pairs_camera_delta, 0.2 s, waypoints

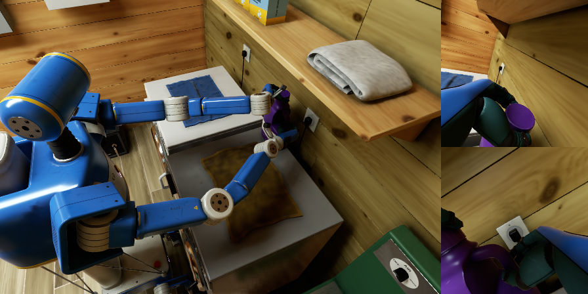R 292 -95 1123, 7 -52 85, 100 4 -5, 20, tips 15 30 124, 21 65 125, 5 65 126. L 266 -221 1080, 80 8 60, 39 69 -61, 50, tips 13 -14 124, 21 -79 125, 3 -80 125. Base. Camera 942, -1 -66 -75

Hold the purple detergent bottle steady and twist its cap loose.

R: position x=-2 y=+0 z=-2 rotation rx=+0.1 ry=+0.1 rz=-0.1 grip=-15 thumb thumb_x=+0 thumb_y=+9 thumb_z=-2 index index_x=+0 index_y=-5 index_z=-1 middle middle_x=+0 middle_y=-5 middle_z=-2 | L: position x=-3 y=-2 z=-5 rotation rx=+0.6 ry=+0.1 rz=-0.1 grip=-15 thumb thumb_x=+4 thumb_y=-17 thumb_z=-2 index index_x=+0 index_y=+11 index_z=-1 middle middle_x=+1 middle_y=+6 middle_z=-1 | base forward=+0 left=+0 turn_left=+0.0
